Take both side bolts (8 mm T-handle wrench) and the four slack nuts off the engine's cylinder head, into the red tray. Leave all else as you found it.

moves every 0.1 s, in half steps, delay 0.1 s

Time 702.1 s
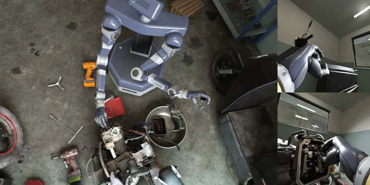C567 R479824315539543419468423444016t515531624i523563625m506562625r490540566l478539560e463821447 L628741329557496418460586468012t518472606i517434608m506457574r490460566l478461560e533797406

R505502492
R502500496t500504500i500496500m500496500
Ri501496500m500495500
Rt500504500i500495500m500495500
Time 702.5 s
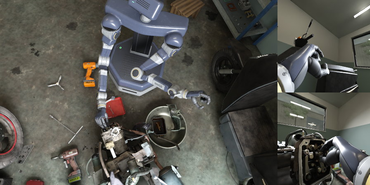C567 R480825313539543419464426444014t515532624i523561625m506561625r490540566l478539560e465821446 L628741329557496418460586468012t518472606i517434608m506457574r490460566l478461560e533797406

Rt500504500i500495500m500495500
R500498500t500499500m500495500
Rt500503499i500498499m500498499
Rt501511496i499496498m500497497r500500498l501501498
Rt501514496i499495498m499496497r500500497
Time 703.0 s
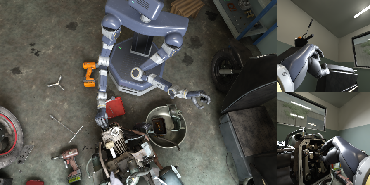C567 R480825313539543419465425444007t515534625i524556626m506555626r490540566l478539560e465821446 L628741329557496418460586468012t518472606i517434608m506457574r490460566l478461560e533797406

Rt501512496m499495497r500500497l501501497
Rm500494497r500500497
Ri498494498r500500497l501500498
Rm500493497r500500497l500500498
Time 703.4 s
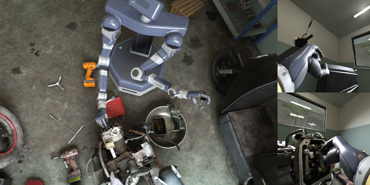C567 R480825313539543419465425444005t516536624i524556625m506556625r490540562l479540557e465821446 L628741329557496418460586468012t518472606i517434608m506457574r490460566l478461560e533797406

hold
R500496500497498506500t500512496r500501497l500500498
R500496500484482534500t500513496l500501498
R500498500469466565500r500501498l500501498
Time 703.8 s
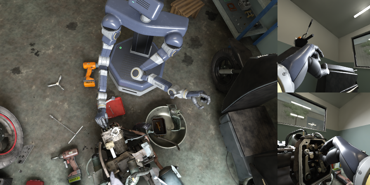C567 R480825313539543419466424444005t516536624i524556625m506556625r490540559l479540554e465821446 L628741329557496418460586468012t518472606i517434608m506457574r490460566l478461560e533797406

R500498500461458580500t500515495i499493497r500501498l500501498
R500498500461456584500t500517494i499492497
R502500502461454582500t501511497i499493498m500498499r500501499l500501499
R502500502463454582500t503511496i498491497m500502501r500501499
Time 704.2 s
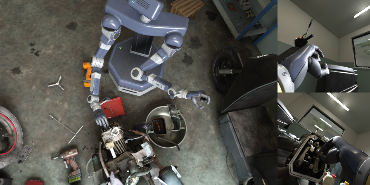C567 R479825313538543418527410465002t514538624i524557626m506551623r490542557l478541552e451814437 L628741329557496418460586468012t518472606i517434608m506457574r490460566l478461560e533797406

R502498500463456582500t503509497m500504502
R502500500461456582500t503510497i497488496m500501501r499501499
R502500500461456582500
R502500500463458582500
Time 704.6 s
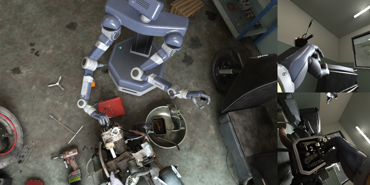C567 R479825313539542418580441508001t514539623i524558626m506551623r490543556l478542551e441801424 L628741329557496418460586468012t518472606i517434608m506457574r490460566l478461560e533797406

R500500500463458582500t504513496i498487495
R500500500463458582500t505514495i497486495m500500501
R500502500463458582500t505515494i497486494m500499500
R500502500463458582500
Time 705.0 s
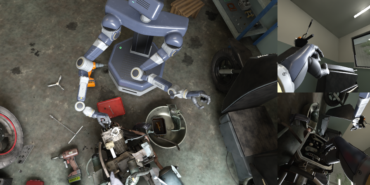C567 R479825313539542418589504545000t513539624i525558626m506551624r489543556l478542551e436787415 L628741329557496418460586468012t518472606i517434608m506457574r490460566l478461560e533797406

R500502500461458582500
R498502500461458582500
R498500500461458582500t506515495m500501501
R498500500461458582500
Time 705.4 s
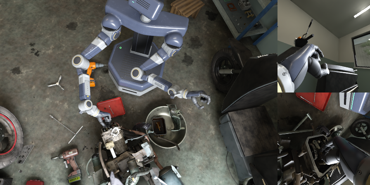C567 R480825313540543419548565558000t513539623i524557626m506550623r489543556l478542551e432776412 L628741329557496418460586468012t518472606i517434608m506457574r490460566l478461560e533797406

R498500500461460580500
R498500498459460580500t508516494
R496500498459458582500
R498500498461460576500t506512496i497490496
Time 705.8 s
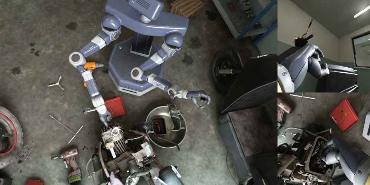C567 R480825313539543419481590539000t513538624i524556625m505550623r489543556l478542551e430763409 L628741329557496418460586468012t518472606i517434608m506457574r490460566l478461560e533797406

R498498498477476546500t502504499i499497499m500501500
Rt500499500i500501500
Rt500498500i501502500m500503500
R498498498498502498500t500497500i500503500m500505501
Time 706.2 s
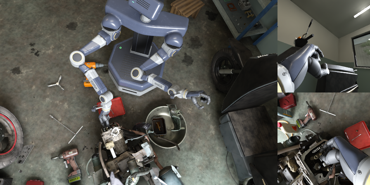C567 R480825313540544419444581516002t512537624i524558626m505549623r489543556l478542551e431756406 L628741329557496418460586468012t518472606i517434608m506457574r490460566l478461560e533797406

Rt500497500i500504500m500506501
Rt501496500m501512503r500498504l501498503
Rt502497500m501514503r500499504l500499503
R496498500i500502500m502514503r500498507l501498505
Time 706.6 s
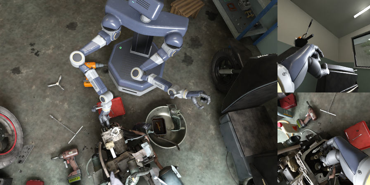C567 R480825313540543419443581516009t512533624i524561625m505554622r490542557l478541552e432756406 L628741329557496418460586468012t518472606i517434608m506457574r490460566l478461560e533797406

Ri500503500m501511503
Rt501500501i500504501m500500501r500500504l500500502
Rm500496500r500500502l500500502
Rt501500500i500504501r500500502
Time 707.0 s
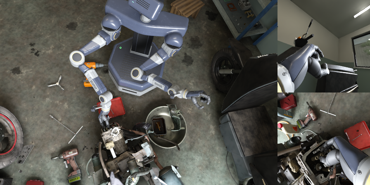C567 R479824313539543419444581516017t514531624i523560625m507566626r490540563l478539557e431756406 L628741329557496418460586468012t518472606i517434608m506457574r490460566l478461560e533797406

Rl501499502
Ri500505501r500500501l501500501
R504500502500502496500l501500501
R501498506510512479500
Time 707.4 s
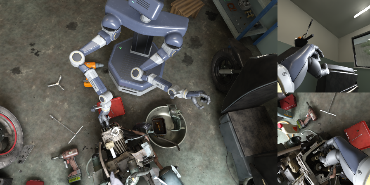C567 R479824313539543419444581516016t515531624i523561625m507563625r490540566l479539559e431756406 L628741329557496418460586468012t518472606i517434608m506457574r490460566l478461560e533797406

R497498510521522458500i501505501
R495496508531534435500i501503501
R498496504537542418500i500499500
R502496502540546410500i500497500
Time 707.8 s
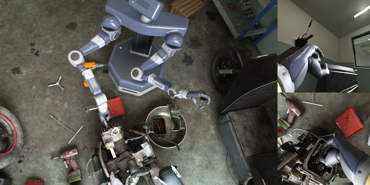C567 R479824314538543418483590540018t515531624i524566626m507563625r490540566l479539559e429760409 L628741329557496418460586468012t518472606i517434608m506457574r490460566l478461560e533797406

R500498502542546410500
R502498500542546410500
R502500500542546410500
R502500502542546410500
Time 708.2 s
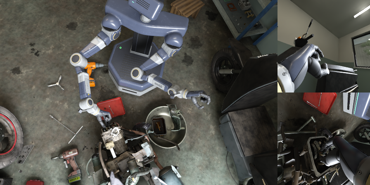C567 R479824314539543418555560558017t515531624i524563626m507563625r490540566l479539559e430774413 L628741329557496418460586468012t518472606i517434608m506457574r490460566l478461560e533797406

R500500502542546412500
R500500502542546412500
R502500502542546412500
R502500500540548412500
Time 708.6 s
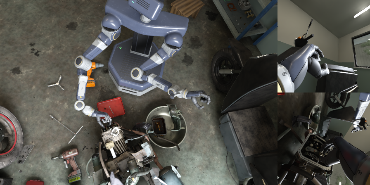C567 R478824314539543419592490539017t515531624i524563626m507563625r490540566l479539559e434787417 L628741329557496418460586468012t518472606i517434608m506457574r490460566l478461560e533797406

R500500500540548412500
R500500502542546412500
R502498502542546412500
R502498502542548412500
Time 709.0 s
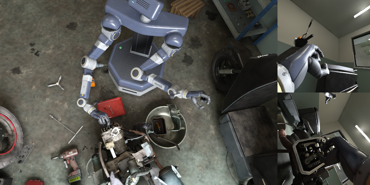C567 R478825314539543419568427494017t515531624i524563626m507563625r490540566l479539559e440802428 L628741329557496418460586468012t518472606i517434608m506457574r490460566l478461560e533797406

R504498502542548412500
R502498500540548412500
R502498500539546416500
R502500502534538429500
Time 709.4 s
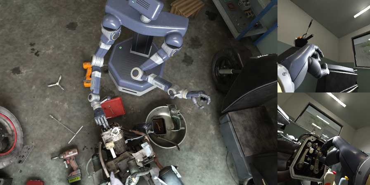C567 R479824314539543419501411454016t515531624i524563626m507562625r490540566l479539559e453816442 L628741329557496418460586468012t518472606i517434608m506457574r490460566l478461560e533797406

R502498502526528449500
R504502496513516473500
R507504493503506492500
R505502492
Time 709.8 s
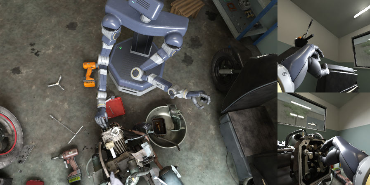C567 R479825314539543419464426443016t515531624i524563626m507562625r490540566l479539559e464821447 L628741329557496418460586468012t518472606i517434608m506457574r490460566l478461560e533797406

R503500494t500503500i500494499m500496500
Rt500504500i500494500m500495500
Rt500504500i500495500m500495500
Rt500504500i500494500m500495500
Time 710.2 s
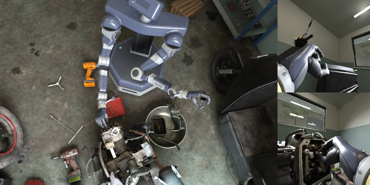C567 R480825313539543418464425444009t515534624i524558626m507558625r490540566l479539559e465821446 L628741329557496418460586468012t518472606i517434608m506457574r490460566l478461560e533797406

Rt500499500i500499499m500495500
Rt500502499i499497499m500499499
Rt501509497i498495498m499497498r500500499l500500499
Rt501514496i498493498m499495497r500500497l500500497
Rl501500497
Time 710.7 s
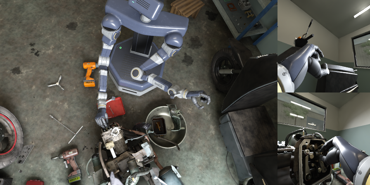C567 R480825313539543418465425444006t515535624i524556626m506556625r490540565l479539559e465821446 L628741329557496418460586468012t518472606i517434608m506457574r490460566l478461560e533797406

Ri499492498r500500497
Rt502511497i499492497r500500497l501501498
Rl500500498
Rr500500497l500500498
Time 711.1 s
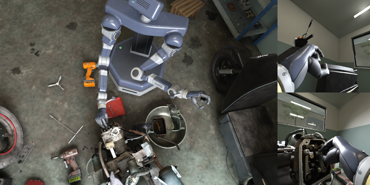C567 R480825313539543418465425444005t514536624i525556626m506555625r490540561l479540555e465821446 L628741329557496418460586468012t518472606i517434608m506457574r490460566l478461560e533797406

R500498500497496506500l500500498
R500496500484482534500t503511496r500501497l500501498
R500498500469466565500
R500498502461458578500
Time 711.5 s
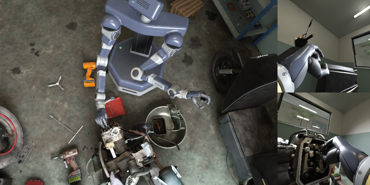C567 R480825313539543418484416448004t515536624i525556626m506554625r490541558l478540553e461820445 L628741329557496418460586468012t518472606i517434608m506457574r490460566l478461560e533797406

R500498502461456582500t501512496i497492497m500498499r500501498l500501499
R500498500461456582500t500512496i497491496m500497498
R502498500463456582500t499513496i497488496r500501499l500501499
R502498500463456584500t498514495i497486495r500502499
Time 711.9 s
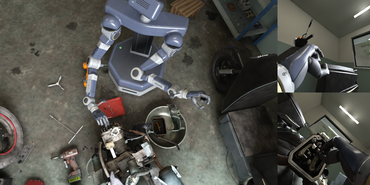C567 R479825313539542418550416480001t518538623i524558626m506551623r490542556l478541551e448811434 L628741329557496418460586468012t518472606i517434608m506457574r490460566l478461560e533797406

R502498500461456584500t497513495
R502498500463456582500t496513495i496485495m500499500
R502500500463458580500i497486495
R502500500463458580500
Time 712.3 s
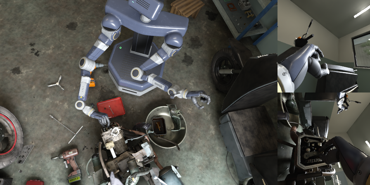C567 R479825313539543418590463523001t518538623i525558627m505551623r490543556l478542551e439797421 L628741329557496418460586468012t518472606i517434608m506457574r490460566l478461560e533797406

R502500500463458582500
R502502500461458582500t496513495i495486494
R500502500461458582500
R500502500463458582500i496487495m501500500
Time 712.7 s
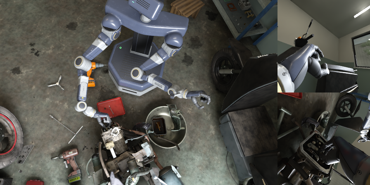C567 R480824313539542418579530553000t518538624i525557626m505551623r490543556l478542551e434784414 L628741329557496418460586468012t518472606i517434608m506457574r490460566l478461560e533797406

R500502500463458582500
R500502500461458582500t495514495i497487495m501501501
R498502500461458582500
R496502500461458580500
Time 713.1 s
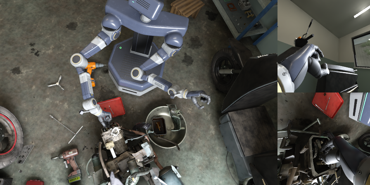C567 R480824313540543419524580555001t517538624i524557626m505550623r490543556l478542551e431771411 L628741329557496418460586468012t518472606i517434608m506457574r490460566l478461560e533797406

R496502500459460580500
R498500498459460580500t503514495i497484494
R498498498462462574500t504510497i498489496
R498496498475476546500t502503499i499497499m500501501
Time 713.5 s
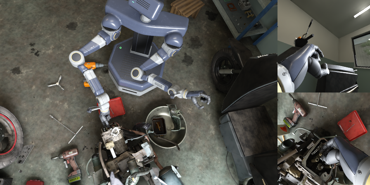C567 R480825313539544419457586526000t508540623i524555626m506549623r490543556l478542551e430758407 L628741329557496418460586468012t518472606i517434608m506457574r490460566l478461560e533797406

R498496498490492515500t501499500i499502500m500501500
Rt501498500i499503500m500503500
Rt501497500i500504500m500505500
Rt501496500i500504500m500506501
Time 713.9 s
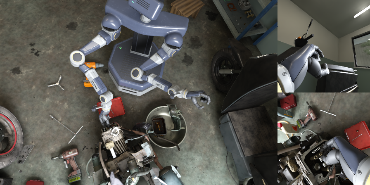C567 R480825313539543419443581516001t508537623i523558626m505549622r490543556l478542551e432755406 L628741329557496418460586468012t518472606i517434608m506457574r490460566l478461560e533797406

Rt503494501i500505500m501513503r500498504l501498502
Rt504496501m501515504l501498505
Rt504498501i500501499m502517505r500498507l501498505
Rt503499501m501507503r500500504l500500502
